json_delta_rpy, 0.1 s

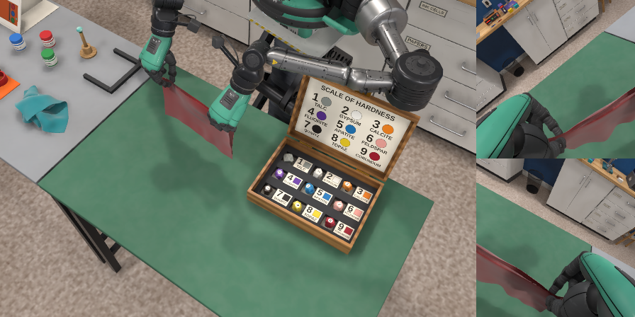R 451 -65 232, -18 12 -98, 98 6 -17, 0, tips 15 38 123, 17 53 124, 7 45 63, -10 43 56, -22 42 51. L 446 138 233, -17 -13 -98, -99 -2 17, 0, tips 16 -37 123, 17 -52 123, 7 -45 63, -10 -43 56, -22 -42 51. Base. Camera 910 640 1122, -39 -38 -84, -70 72 0

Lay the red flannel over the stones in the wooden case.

{"left": {"grip": 0.01}, "base": {"forward": -3.7, "left": 7.5, "turn_left": 0.3}}
